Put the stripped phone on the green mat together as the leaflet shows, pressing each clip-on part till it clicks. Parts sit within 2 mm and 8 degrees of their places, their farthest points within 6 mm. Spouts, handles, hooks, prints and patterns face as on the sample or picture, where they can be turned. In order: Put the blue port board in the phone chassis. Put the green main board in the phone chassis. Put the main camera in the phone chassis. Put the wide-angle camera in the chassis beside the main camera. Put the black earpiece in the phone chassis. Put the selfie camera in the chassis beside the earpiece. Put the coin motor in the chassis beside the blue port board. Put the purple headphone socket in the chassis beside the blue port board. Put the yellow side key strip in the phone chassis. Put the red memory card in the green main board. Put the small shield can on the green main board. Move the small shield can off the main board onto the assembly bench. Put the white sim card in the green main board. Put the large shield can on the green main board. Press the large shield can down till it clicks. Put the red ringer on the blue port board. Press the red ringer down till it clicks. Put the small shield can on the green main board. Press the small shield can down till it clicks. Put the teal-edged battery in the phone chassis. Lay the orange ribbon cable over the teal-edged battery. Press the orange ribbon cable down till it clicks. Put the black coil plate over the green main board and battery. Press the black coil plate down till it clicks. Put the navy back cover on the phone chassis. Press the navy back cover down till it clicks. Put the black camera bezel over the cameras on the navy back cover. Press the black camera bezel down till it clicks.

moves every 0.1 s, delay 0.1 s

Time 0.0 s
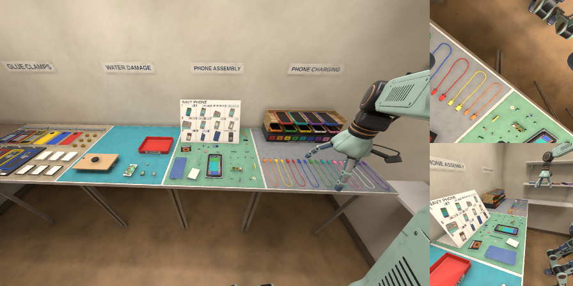C538 R605593334500600500401500484142t500418647i571541647m429541647e559510263

hold
B502502499
B507506497
B514511494
B522516491
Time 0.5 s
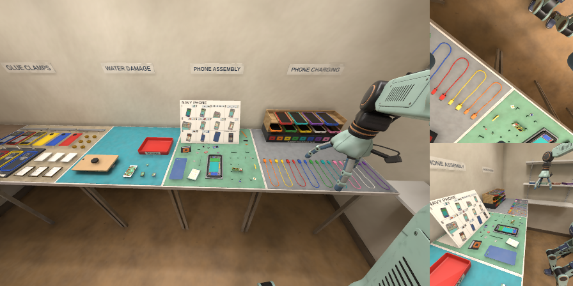C538 R605593334500600501401500484142t500418647i571541647m429541647e559510263

B528521487
B534526485
B538530483
B542532482
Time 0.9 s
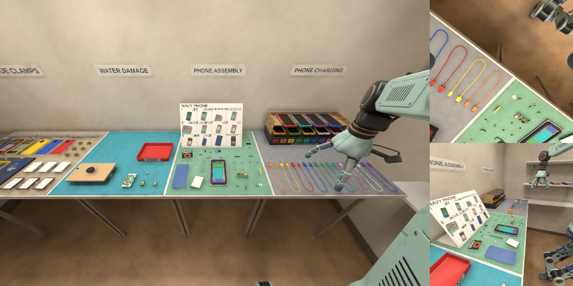C538 R605593334500600501401500484142t500418647i571541647m429541647e559510263

B545534481
B546535480
B546535479
B545534480
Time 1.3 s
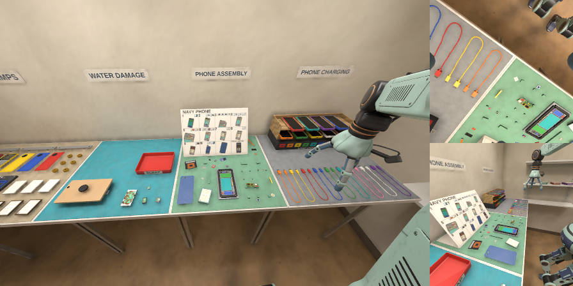C538 R605593334500600500401500484142t500418647i571541647m429541647e562510260

B544533481
B540531482
B536527484
B531524486
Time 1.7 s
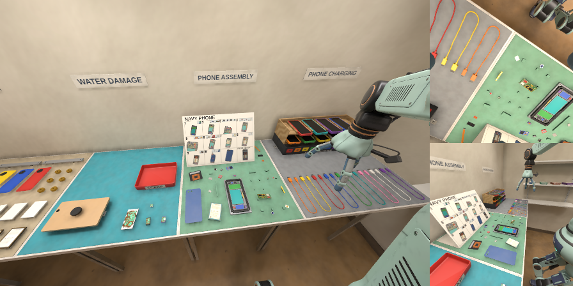C538 R605593334500600500401500484142t500418647i571541647m429541647e560510262

B525519489
B518514492
B511509495
B505504498
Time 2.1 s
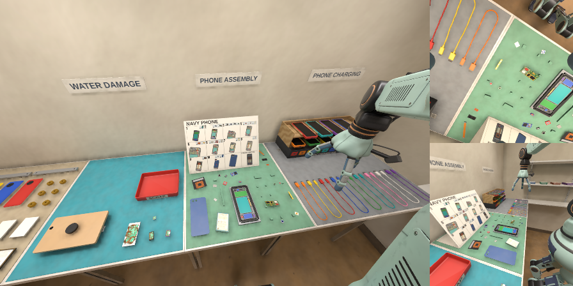C538 R605593334500600500401500484142t500418647i571541647m429541647e560510262

hold
hold
hold
hold
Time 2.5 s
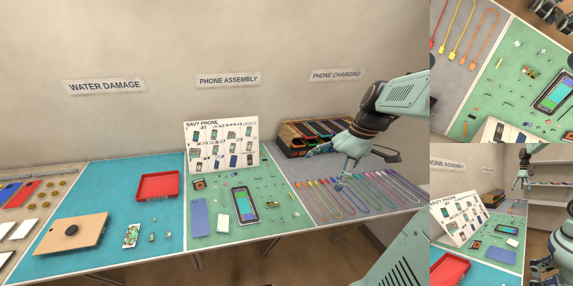C538 R605593334500600500401500484142t500418647i571541647m429541647e559510263

hold
R500505500e500505500
R500513499e500513500
R500520499e500520500
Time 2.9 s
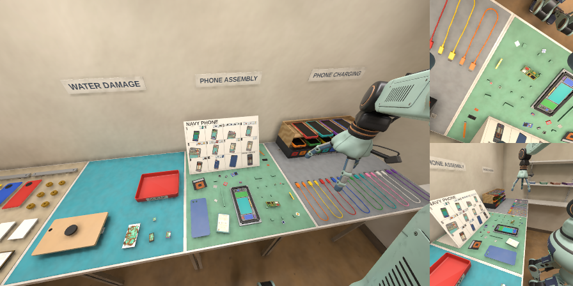C538 R605594334500600500401500484142t500418647i571541647m429541647e559509262

R500524499500500500500e500522501
R500524500e500522501
R500521501e500521501
R500520501e499520500
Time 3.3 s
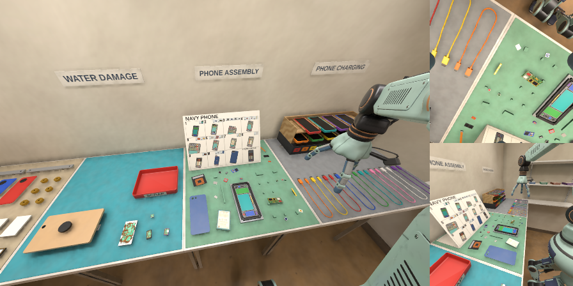C538 R605595333500600500401500484142t500418647i571541647m429541647e559510263

R500519500e499520500
R500519500e499520500
R500518501e499520500
R500514501e498519499
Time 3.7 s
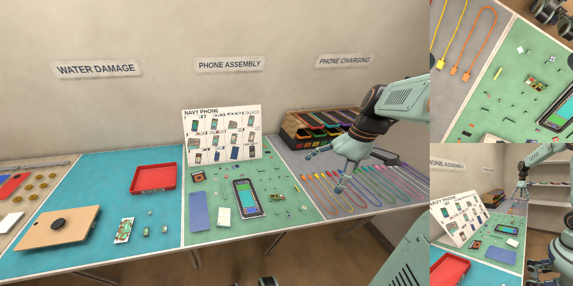C538 R605595333500600500401500484142t500418647i571541647m429541647e559510262

Re498511499
hold
hold
hold
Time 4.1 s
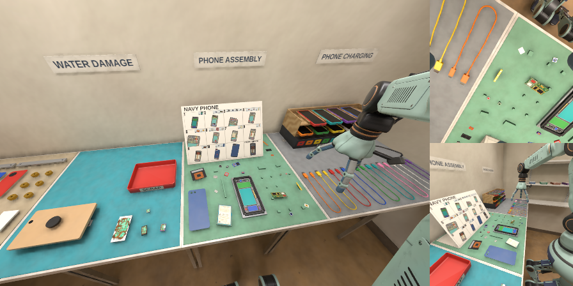C538 R606593332500600500401500484142t500418647i571541647m429541647e559511262

hold
hold
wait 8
R488505505500498500500
R475510510500496500500
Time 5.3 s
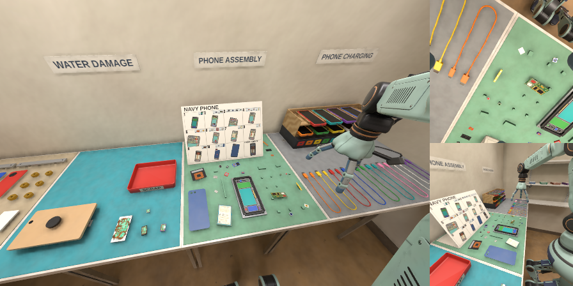C538 R605594333500600500401500484142t500418647i571541647m429541647e559511262

R464514514500494500500
R459517517500493501500
R456518518500492501500
R457518518500492501500
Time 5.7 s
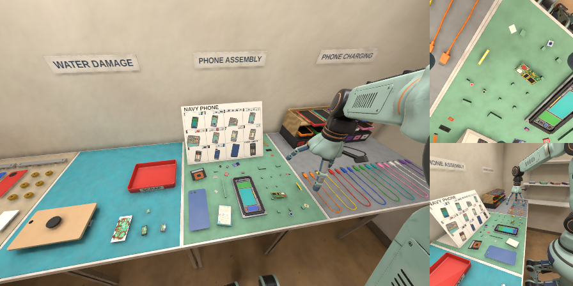C538 R586601340500600500404500473142t500418647i571541647m429541647e556511263

R456518518500493501500
R455518518500493501500
R456518518500492501500
R457518517500492501500
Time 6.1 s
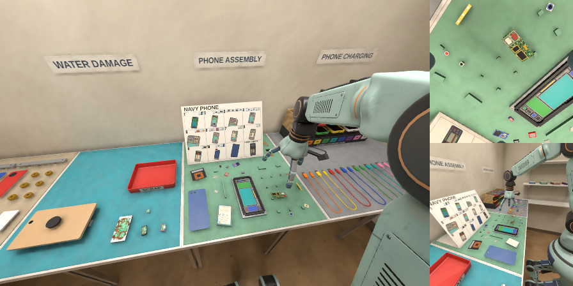C538 R567609348500600499407499462142t500418647i571541647m429541647e555513269

R457518518500493501500
R457518518500493502500
R456518518500492502500
R456518518500492501500
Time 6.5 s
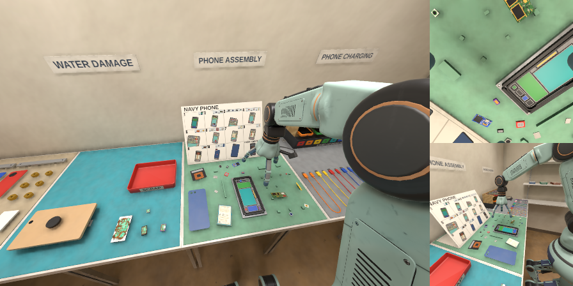C538 R550616355499600498412498453142t500418647i571541647m429541647e552516276

R456517518501493501500
R456517518501493501500
R457518518500493501500
R459519517500493501500
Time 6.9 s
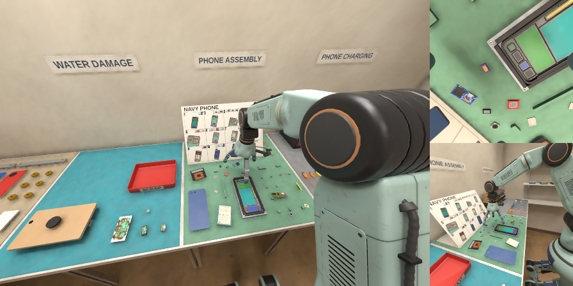C538 R528625364498600498418497442142t500418647i571541647m429541647e545524288

R468518514500494501500
R478516509500496501500
R490510504
R497504501
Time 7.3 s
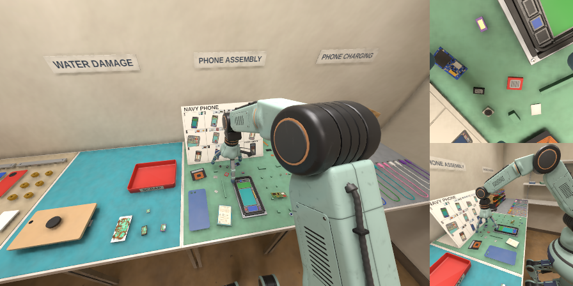C538 R518631368498600497422497437142t500418647i571541647m429541647e540530294

R500500500501500501500
hold
hold
R494503499
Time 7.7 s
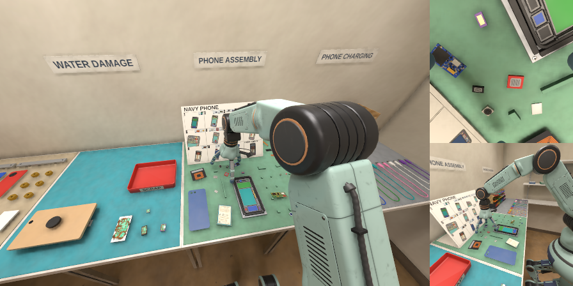C538 R518631368497600498422497437142t500418647i571541647m429541647e541530294

R489505498
R491505498
R497505499
R500505500
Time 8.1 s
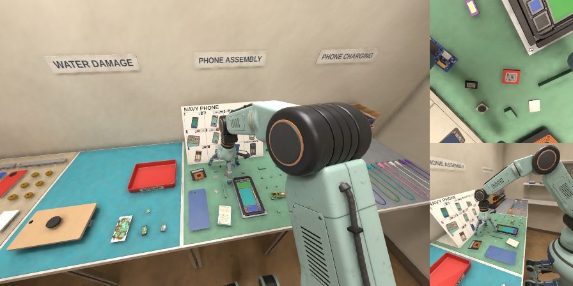C538 R515633367497600498422497437142t500418647i571541647m429541647e539530295

R500505500
R500505500
R500505500
R500504500
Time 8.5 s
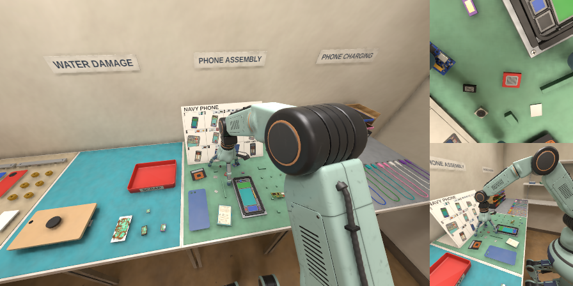C538 R515636367497600498422497437142t500418647i571541647m429541647e539531296

R500503500
hold
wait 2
R501500497
R503501491
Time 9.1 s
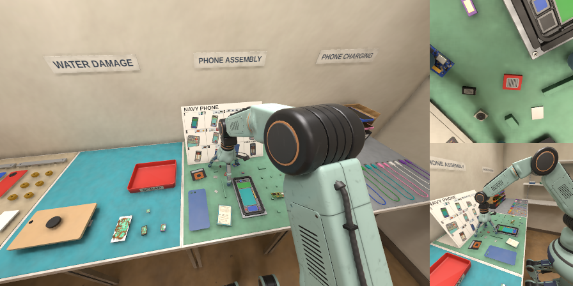C538 R515636367497600498422497437142t500418647i571541647m429541647e539531295

R504501486
R504500485
R503500488
hold
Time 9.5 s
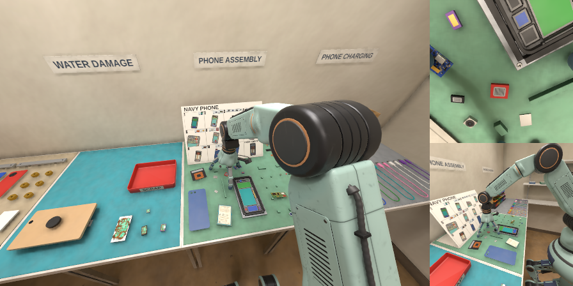C538 R516636362497600499422497437142t500417646i571541647m429541647e540528292

R500500499499500500500
hold
Rt500501501
R500499500
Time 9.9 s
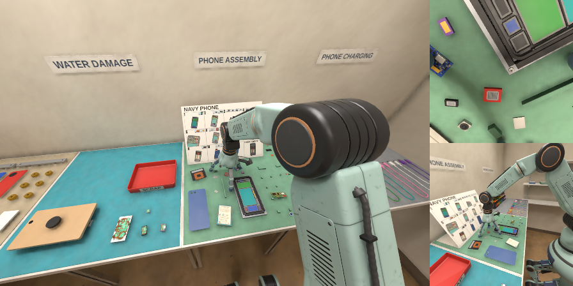C538 R516636361497600498422497437142t500417646i571541647m429541647e540528292

R500496500t500502501
R500492500
R501488500t500500499
R501488500t500499499
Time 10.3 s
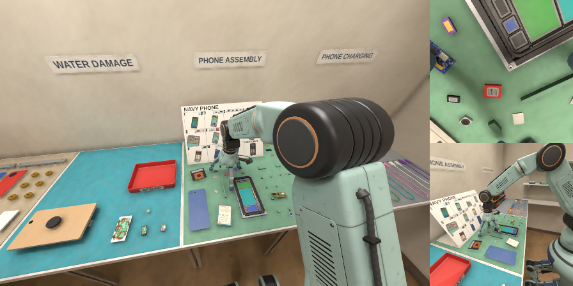C538 R517633361497600498422496437142t500419647i571541647m429541647e541527290

R500494500
hold
hold
hold
R503499501499500501500
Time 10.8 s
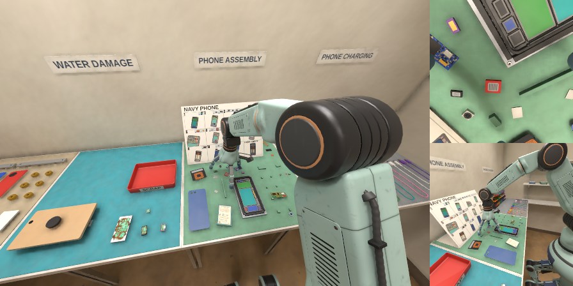C538 R517631361497600498422496437142t500418646i571541647m429541647e541526290

R505498502498500502500
R506497503498500503500
R506497503498500503500
hold
